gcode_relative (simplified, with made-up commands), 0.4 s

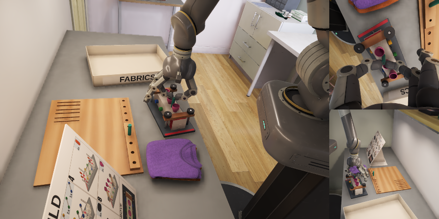R 426 -111 101, -1 0 -100, 100 9 -1, 5, tips 0 -16 157, 30 96 176, 0 12 158, -30 94 176. Camera 368 574 588, 10 -77 -62, -96 -23 14

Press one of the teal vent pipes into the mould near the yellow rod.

G91 G1 X0.3 Y0.1 Z8.1 A0.0 B0.0 C0.0 S0.0
M100 (thumb) 0.0 -2.6 1.7
M100 (index) 0.0 -1.1 0.2
M100 (middle) 0.0 3.4 2.5
